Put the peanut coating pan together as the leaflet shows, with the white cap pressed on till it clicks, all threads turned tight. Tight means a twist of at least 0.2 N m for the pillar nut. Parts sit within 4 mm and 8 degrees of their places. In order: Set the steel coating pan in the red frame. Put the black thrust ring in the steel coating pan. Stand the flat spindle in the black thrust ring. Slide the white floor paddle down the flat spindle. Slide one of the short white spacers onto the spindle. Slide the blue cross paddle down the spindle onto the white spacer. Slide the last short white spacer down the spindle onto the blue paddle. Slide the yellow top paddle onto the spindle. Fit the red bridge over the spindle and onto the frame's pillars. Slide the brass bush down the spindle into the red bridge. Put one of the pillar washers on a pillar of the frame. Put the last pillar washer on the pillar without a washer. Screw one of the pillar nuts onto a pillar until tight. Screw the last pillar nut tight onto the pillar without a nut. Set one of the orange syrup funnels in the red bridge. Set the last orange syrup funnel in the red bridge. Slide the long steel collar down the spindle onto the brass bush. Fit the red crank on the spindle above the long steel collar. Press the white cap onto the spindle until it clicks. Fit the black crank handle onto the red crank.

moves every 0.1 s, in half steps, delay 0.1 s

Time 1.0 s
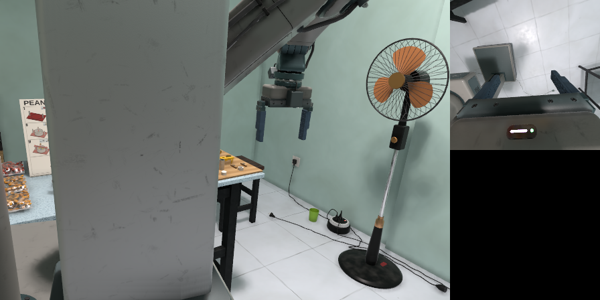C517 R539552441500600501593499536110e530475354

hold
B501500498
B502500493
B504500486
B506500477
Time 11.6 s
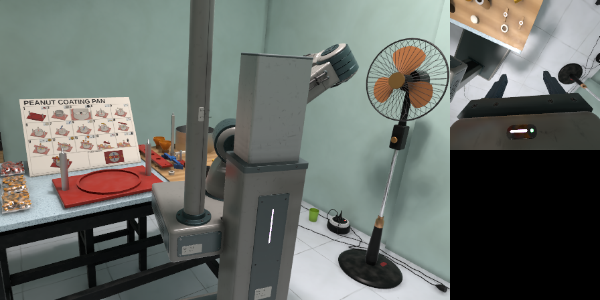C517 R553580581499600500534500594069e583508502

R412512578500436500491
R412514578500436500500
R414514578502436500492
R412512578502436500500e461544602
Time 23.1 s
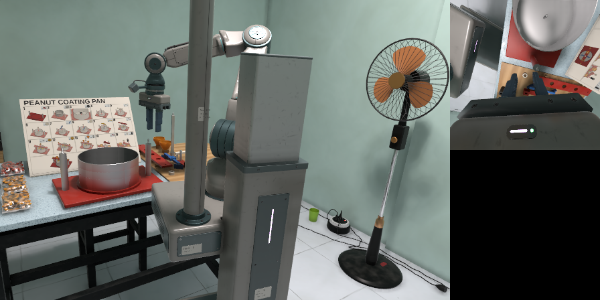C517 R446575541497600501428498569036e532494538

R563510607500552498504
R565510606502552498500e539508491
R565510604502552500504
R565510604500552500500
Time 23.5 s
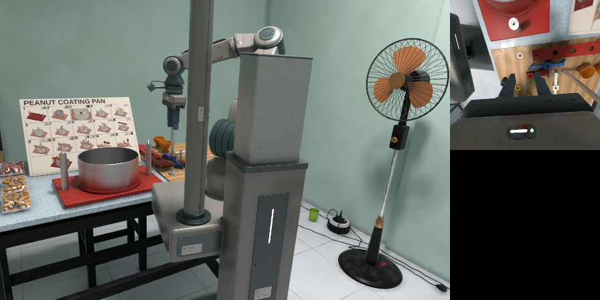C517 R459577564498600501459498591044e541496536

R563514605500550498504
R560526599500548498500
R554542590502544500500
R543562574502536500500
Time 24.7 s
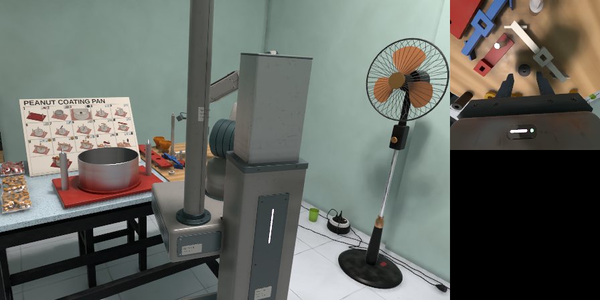C517 R477616594500600500508500600048e543515552

hold
hold
hold
hold
R500508500
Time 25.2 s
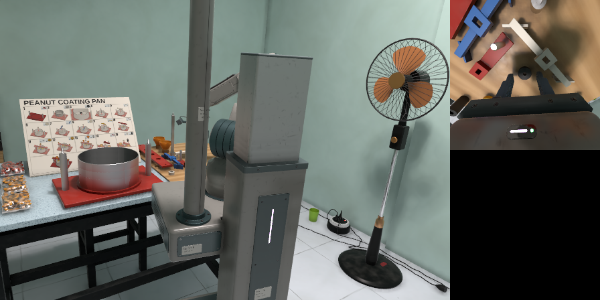C517 R477618593500600501508499600048e543515553

R500518500
R500522500
R500520500
hold
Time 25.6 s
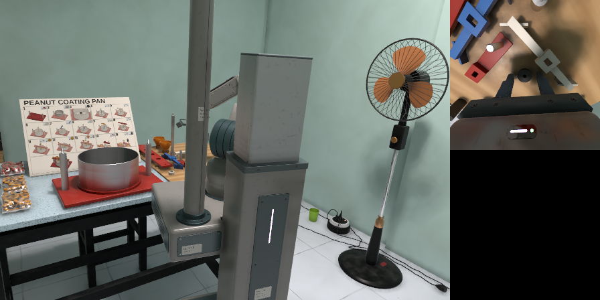C517 R477622593500600501508499600048e542517554

hold
hold
R500500500500500500460
R500500500500500500460
R500500500500500500466
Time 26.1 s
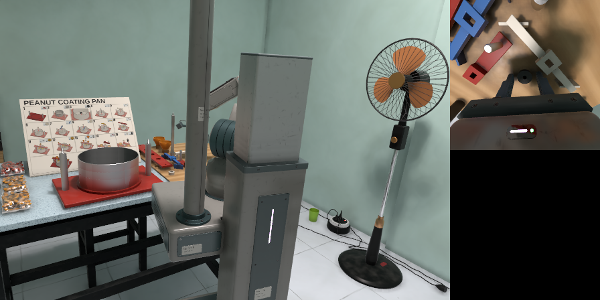C517 R477622593500600501508499600029e542518554

hold
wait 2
R500484500
R500462500
R500434498
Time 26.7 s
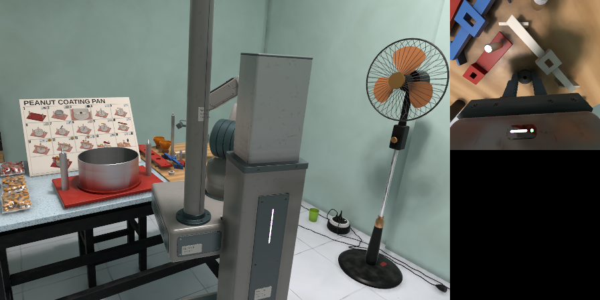C517 R477620593500600501508499600029e543516553

R498412498
R488402488
R473406472
R453426451500496500500
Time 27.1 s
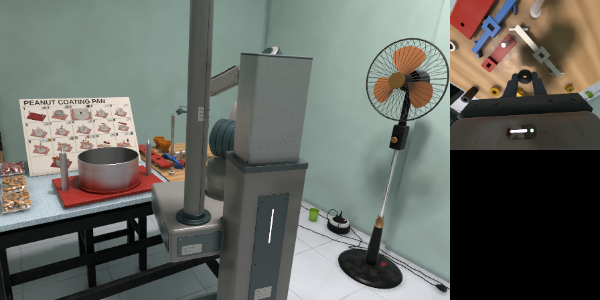C517 R476601592499600501508499600029e543506545

R438448436
R428462427500496500500
R426464426500494500500
R426464426498494500500
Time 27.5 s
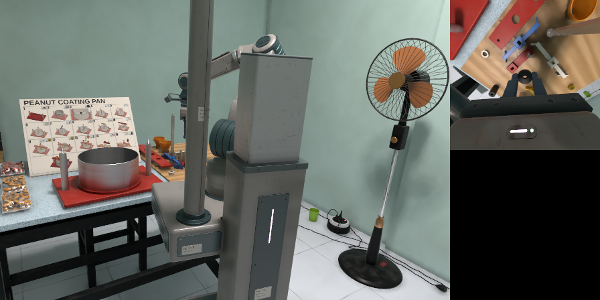C517 R462590578499600502505498600029e535498541

R426466424498494500500
R426466426
R428466425500496500500
R428466425500494500500
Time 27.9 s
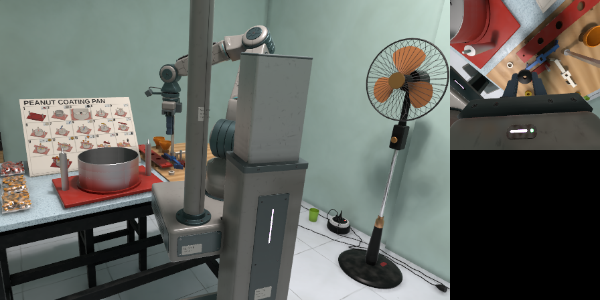C517 R444581559499600501501499600029e525492538

R426466426498494500500
R426464426498494500500
R428466425500494500500
R426466426500496502500
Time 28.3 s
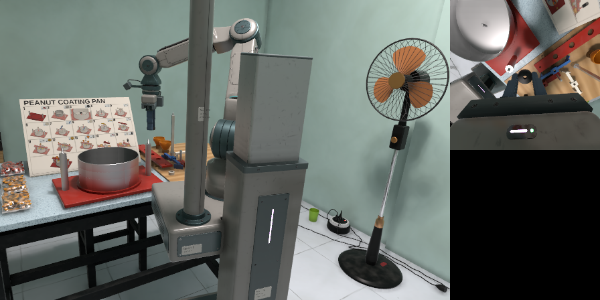C517 R431575545500600501497499600029e513488535

R426466426500496502500
R426472426498494500500
R431482429
R456492455500498500500
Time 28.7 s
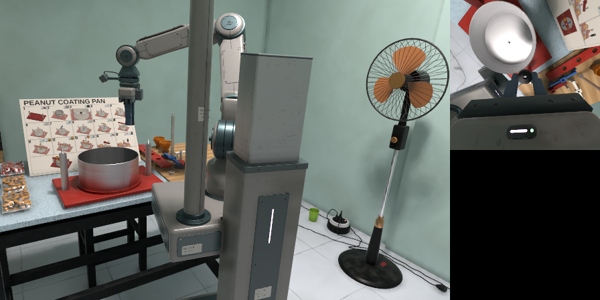C517 R413568527499600500493500600029e498487533

R485496484
hold
hold
R495508493500498500500e496556570
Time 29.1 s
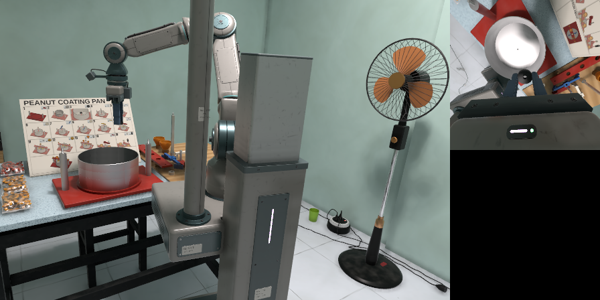C517 R411568525499600501493499600029e497487532

R490508492500498502500e492578593
R492506501e495550554
Re498512513
hold
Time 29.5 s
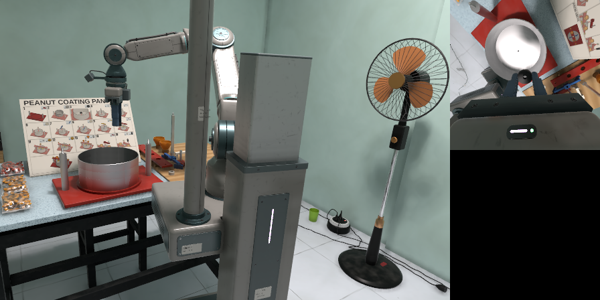C517 R410569524498600501492499600029e495497544

hold
hold
hold
hold
R502494502500502500500
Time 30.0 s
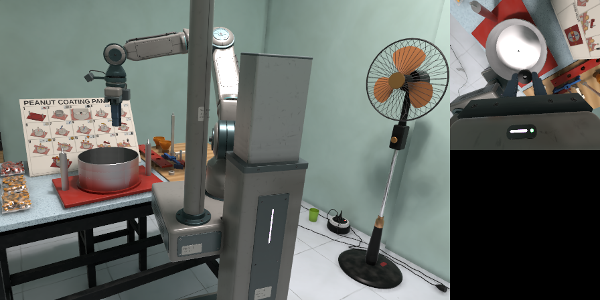C517 R410569524498600501492499600029e495497544

R505486503
R507474505e512486488
R512464508500502500500e519478480
R516456507e524474473
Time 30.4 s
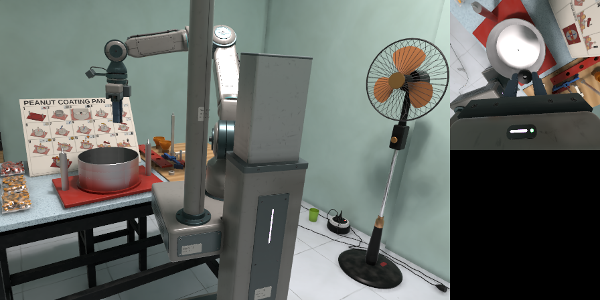C517 R411564525498600501494499600029e498494542

R519448507e525470467
R519442505500502500500e528464461
R520438500e526462453
R522440496e525460445
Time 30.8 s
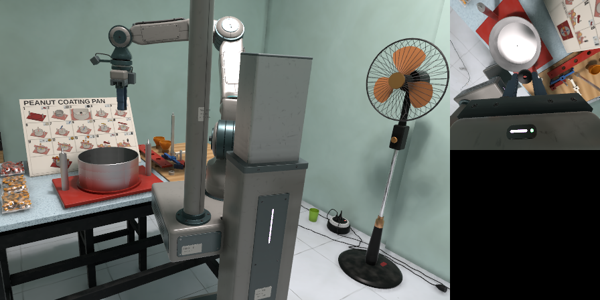C517 R416550526498600501495499600029e504487533

R521442492500500498500e521458437
R518446489e516458430
R514454485e511460423
R511462482e506462418
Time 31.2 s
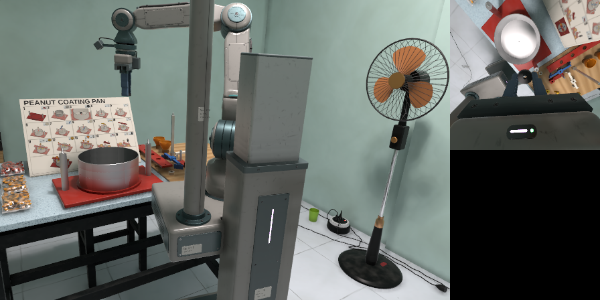C517 R419540524498600501494499600029e508478519

R507470481500498500500e499464413
R503478481e490468408
R499484484e481474404
R498490486500498498500e472478401
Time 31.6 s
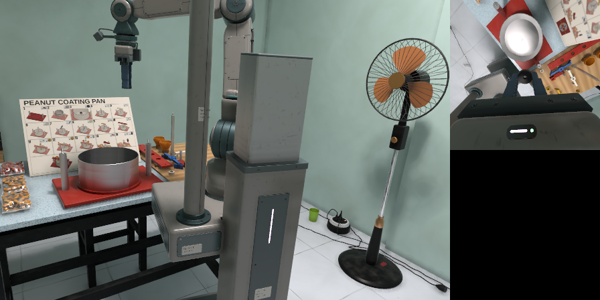C517 R420535520498600501493499600029e507471499

R498494488e468484400
R499494492e466492398
R497500494e465500415
R495504495500498500500e482500467
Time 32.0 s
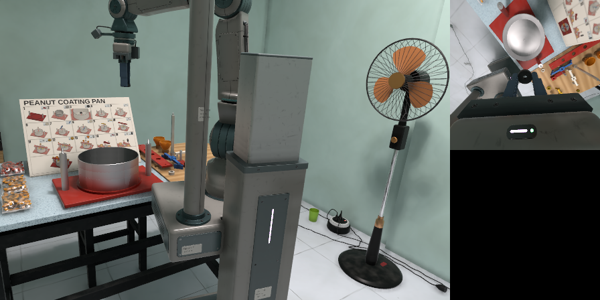C517 R420534518499600501492499600029e500469479

R493504495e499500504
R494502491e504500510
R492504489e498500502
R487510486500498500500e491500495
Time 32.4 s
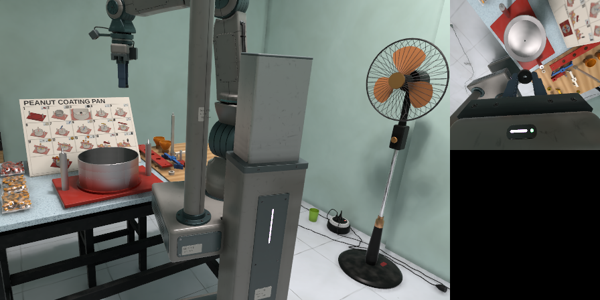C517 R418535516499600501491499600029e499469479

R484516491e485502495
R482524489498496500500e481502493
R480530491e479504494
R479534494e477504496
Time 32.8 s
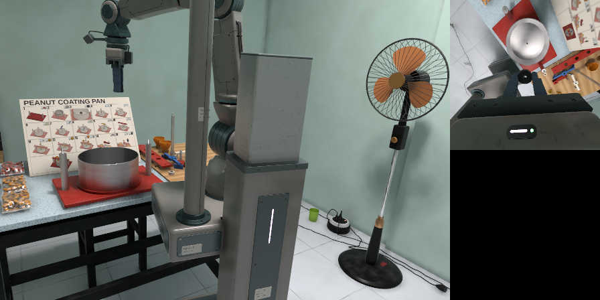C517 R414540513499600501489499599029e495470478

R479540498e473504497
R478544502e471504499
R478548504e470506501
R481552505e468508504
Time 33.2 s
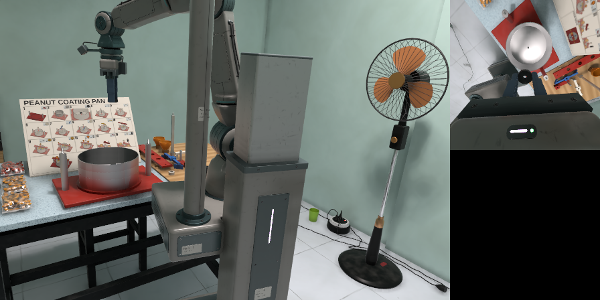C517 R410549514499600501489499599029e488471477

R483556507e468508504
R483554509e469510508
R486552511e471510509
R490548510e473508509
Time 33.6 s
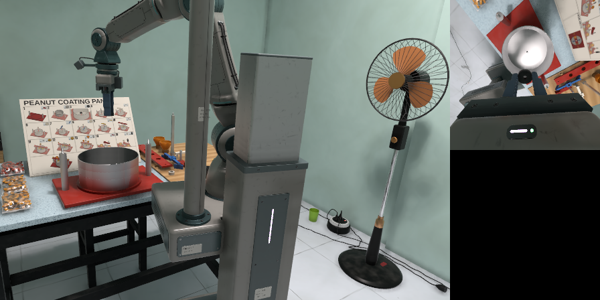C517 R406560515499600501489499599029e481473479

R492542510500502500500e475508508
R494534509
R497528507
R499516504
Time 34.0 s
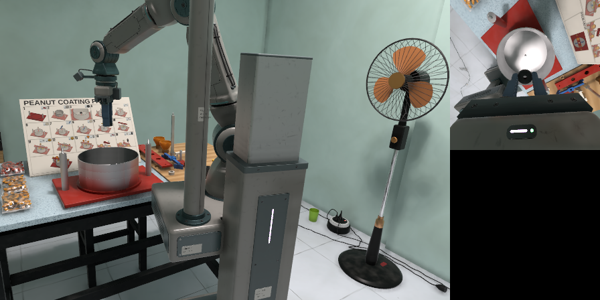C517 R404568517499600501490499599029e477475480

R498508502
hold
hold
R502502500
R502516500500502500500
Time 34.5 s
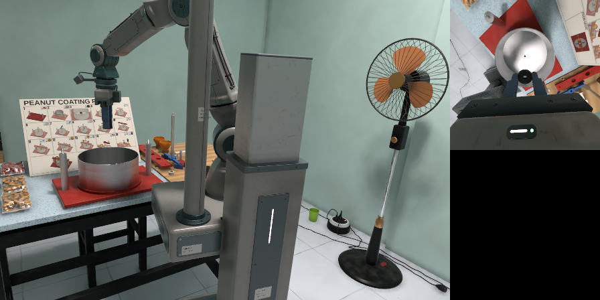C517 R404569517499600501490499599029e476475480

R502536500
R500564500
R500584500
R500594500
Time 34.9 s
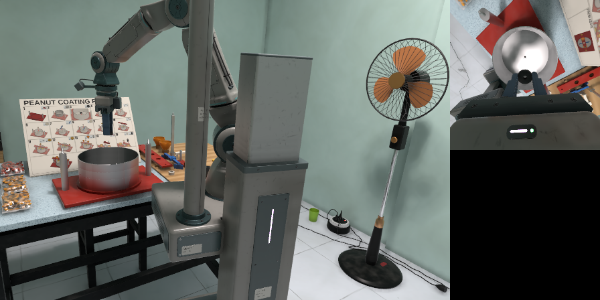C517 R404580517499600501490499600029e470478481

R500592500502500502500
R502574500
R502550500
R500524500
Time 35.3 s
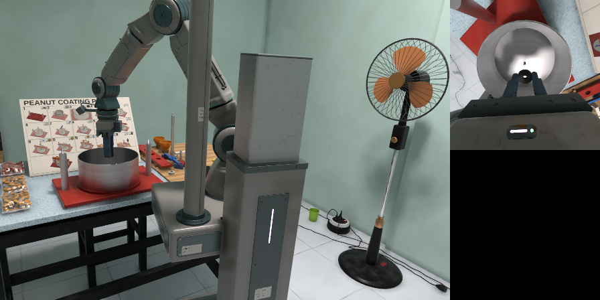C517 R404597517499600502490498600029e462482482

hold
hold
hold
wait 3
R500508500
